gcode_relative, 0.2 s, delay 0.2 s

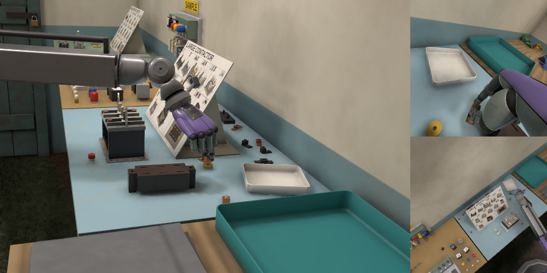R 927 43 65, 17 14 -97, 73 -68 3, 0, tips 15 38 121, 16 59 122, 7 31 72, -8 29 66, -17 31 57. Base. Camera 987 -987 479, -6 94 -34, 99 8 5

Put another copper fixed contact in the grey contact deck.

G91 G1 X-41.0 Y19.5 Z22.9 A-0.8 B1.8 C8.8 S0.4
